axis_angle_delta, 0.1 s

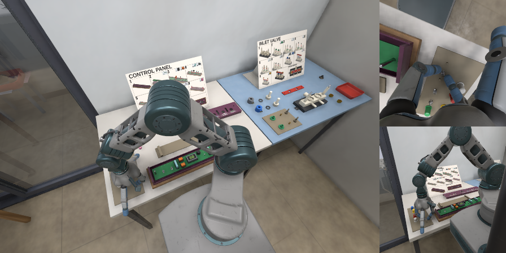R 337 269 25, 0 0 -100, 38 93 0, 16, tips 0 -17 158, 124 0 138, 0 17 158, -124 0 138. Base. Head -23 52. Camera 9 134 758, 56 -24 -79, -39 -92 0

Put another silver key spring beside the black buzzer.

position: 0.0 0.0 0.0; gripper: 0.9; thumb: 0.0 0.5 0.0; index: 0.0 0.0 0.0; middle: 0.0 -0.5 0.0; ring: 0.0 0.0 0.0
base: 0.0 0.0 0.0
head: 0.1 0.0
